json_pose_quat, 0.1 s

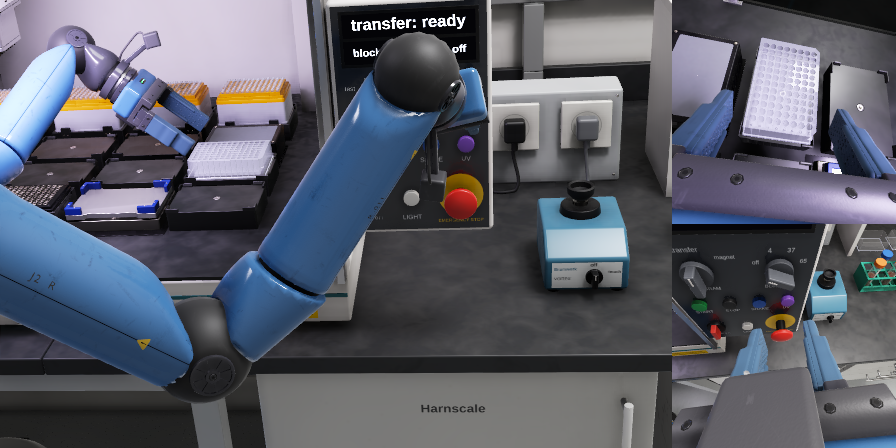R 684 -260 252, 67 51 -54, 69 -69 21, 38. L 685 325 96, 54 -54 -64, -71 -71 0, 94. Camera -41 -1005 655, 54 72 -44, 77 -63 -8
{"right": {"position": [0.684, -0.260, 0.252], "rotation": [0.096, -0.791, -0.381, -0.469], "gripper": 0.038}, "left": {"position": [0.685, 0.325, 0.096], "rotation": [0.161, 0.838, -0.347, 0.390], "gripper": 0.094}}

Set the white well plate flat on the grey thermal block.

{"right": {"position": [0.685, -0.260, 0.252]}, "left": {"position": [0.693, 0.315, 0.076], "rotation": [0.161, 0.838, -0.346, 0.390]}}
